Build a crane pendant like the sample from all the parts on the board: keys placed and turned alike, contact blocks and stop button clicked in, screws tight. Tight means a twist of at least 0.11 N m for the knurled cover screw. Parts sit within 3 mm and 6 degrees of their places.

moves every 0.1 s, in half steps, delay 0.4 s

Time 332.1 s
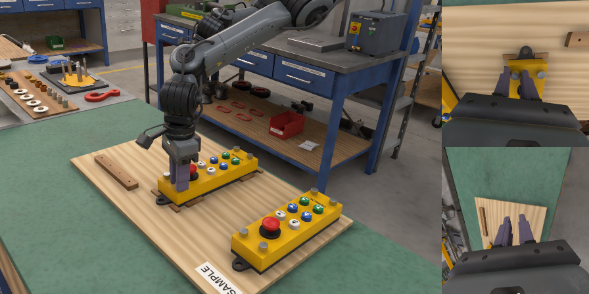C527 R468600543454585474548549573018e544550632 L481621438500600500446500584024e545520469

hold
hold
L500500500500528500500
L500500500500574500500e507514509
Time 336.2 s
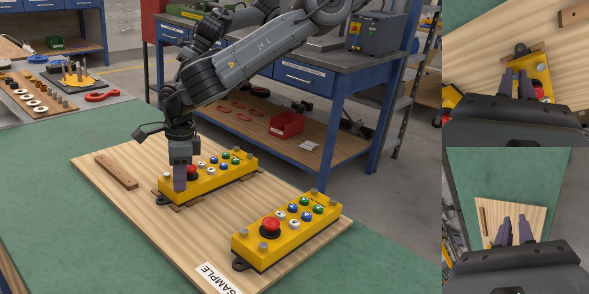C527 R468600543454585474548549573018e544550632 L481621438500600500484500599016e551520454

L498500499500452500500
L500500500500406500500
L501500498500386500500e523530497
L501502498500384500500
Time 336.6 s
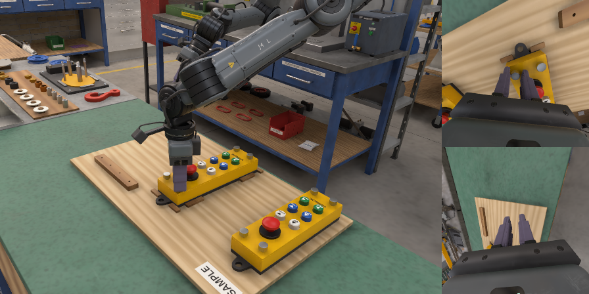C527 R468600543454585474548549573018e544550632 L481621438500600500482500598024e551520454

L500502500500384500500
L499500502500386500500
L499500502500386500500e527538518
L500500500500384500500
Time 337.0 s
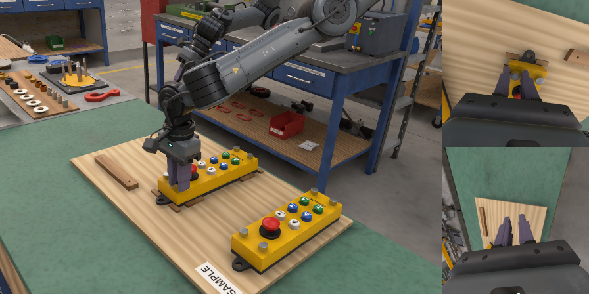C527 R468600543454585474548549573018e544550632 L481621438500600500423500563024e554524453

L502500501500384500500
L500500500500384500500
L500502500500386500500
L500500500498386499500
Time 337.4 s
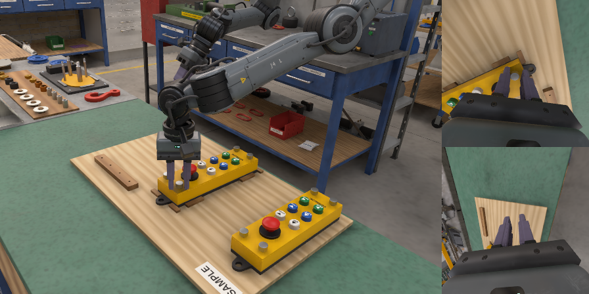C527 R468600543454585474548549573018e544550632 L481621438500600500402500479024e559531456

L500500500498386499500
L499500502500386500500
L499500502499386502500
L500500500498386499500
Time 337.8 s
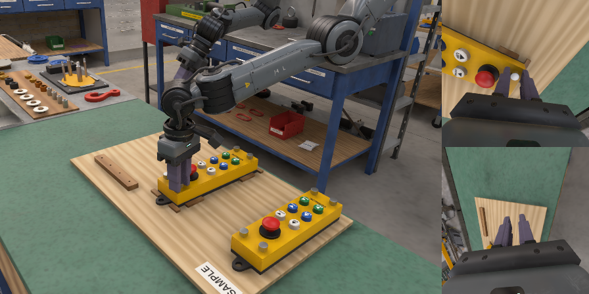C527 R468600543454585474548549573018e544550632 L481621438500600500456500410024e563538462

L500500500498386499500
L498498499498384499500
L500500500500384500500
L498500499499386502500
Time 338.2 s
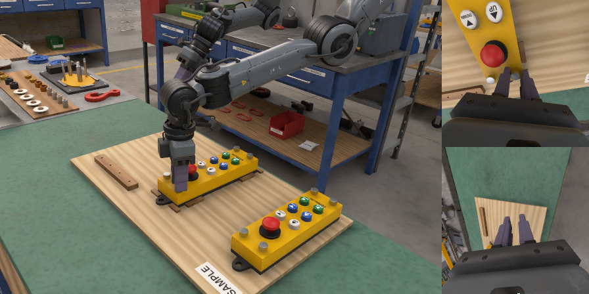C527 R468600543454585474548549573018e544550632 L481621438500600500542500409024e562539468

L501500498498386499500
L500500500500386500500
L498498499500386500500
L500500500500384500500
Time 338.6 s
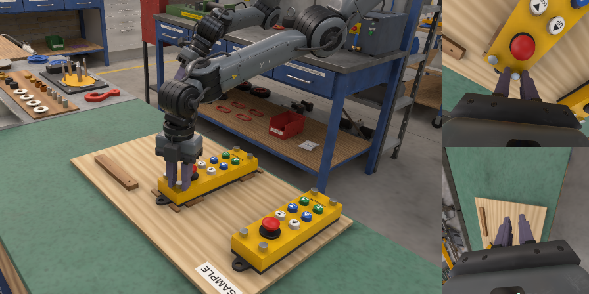C527 R468600543454585474548549573018e544550632 L481621438500600500597501477024e557535472

L500498500500384500500
L502500501500386500500
L500500500500386500500
L500500500500384500500e489478484
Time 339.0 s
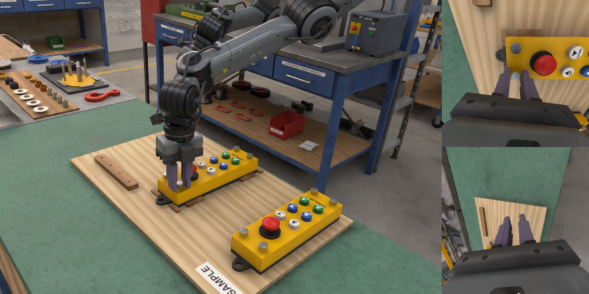C527 R468600543454585474548549573018e544550632 L481621438500600500579500561024e550528473

L498498499500384500500e497492494
L500500500500392500476
L502502501500434500500
L499498497500478500500
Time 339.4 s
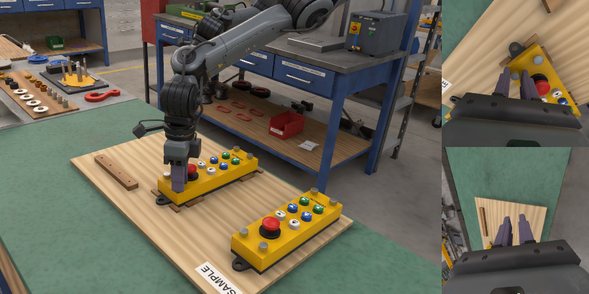C527 R468600543454585474548549573018e544550632 L481621438499600500502500600024e546522470

hold
L500500500
hold
L500500500500508500500e501506503
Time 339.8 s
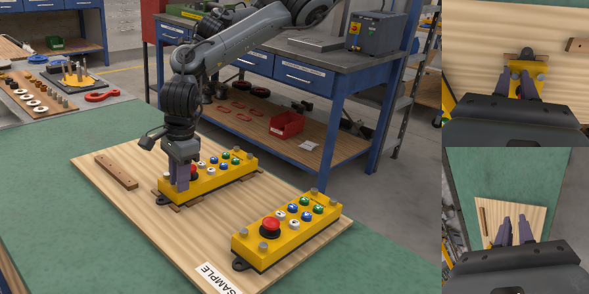C527 R468600543454585474548549573018e544550632 L481621438500600500443500582018e545520469

L500500500500550500500e505512508
L500500500500594500500
L500500500500612500500
L500500500500616500500
L500500500500616500500e519530511
